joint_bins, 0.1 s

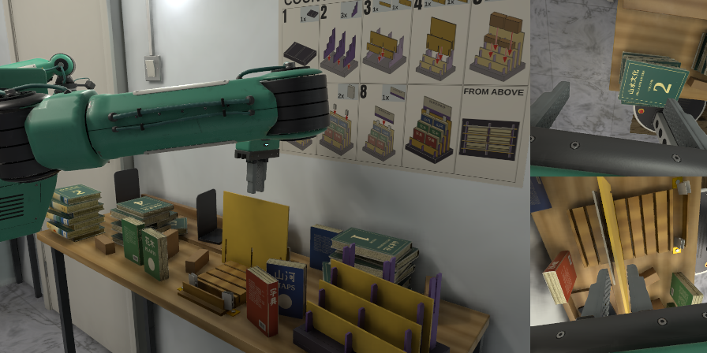R joints 100 47 -99 102 100 -89 141, 569 -234 1010, -8 1 -100, -100 -6 8, 20. L joints 135 85 -119 114 -81 102 -151, 442 491 1096, 1 0 -100, 0 -100 0, 110. Torso joints 628. Base. Camera -147 -945 1283, 70 67 -24, 69 -73 -1

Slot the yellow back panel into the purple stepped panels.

125 128 127 128 125 131 128 47 128 128 128 128 128 128 128 255 128 128 128 128
